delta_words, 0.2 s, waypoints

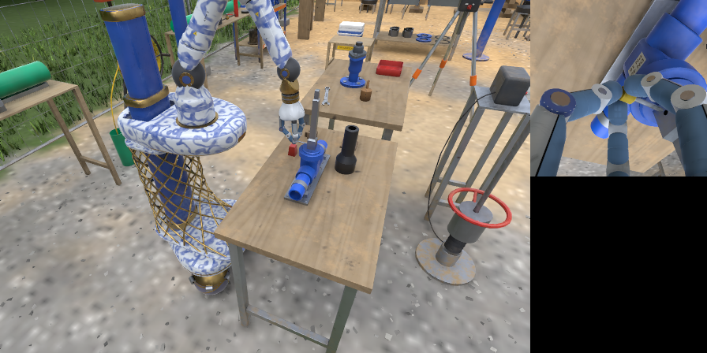R 92 574 911, 10 99 -4, 92 -11 -38, 6, tips 0 -5 145, 13 7 146, -11 6 146. Base. Camera 1433, -1 64 77, 100 2 0

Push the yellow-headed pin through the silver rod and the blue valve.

R right 2 near 1 close 6t500502499i491498496m508498496 B500500500
